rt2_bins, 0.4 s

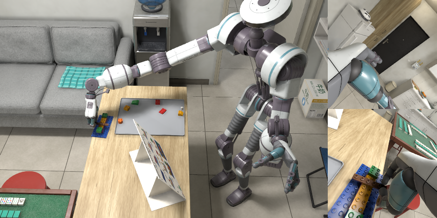R 869 -455 47, -1 0 -100, 65 76 -1, 2, tips 24 41 133, 27 72 135, 9 56 79. L 542 621 524, 96 21 -16, 22 -98 0, 119, tips 21 14 152, 30 -130 154, 6 -130 154. Base. Camera 1315 1076 1616, -39 -62 -68, -85 53 0

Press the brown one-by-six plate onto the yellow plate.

0 129 128 122 130 146 115 255 128 128 128 128 128 128 128 128 128 128 128 128 128 128 128 0 128 128 128 128 128 128 128 128 128 128 128 128
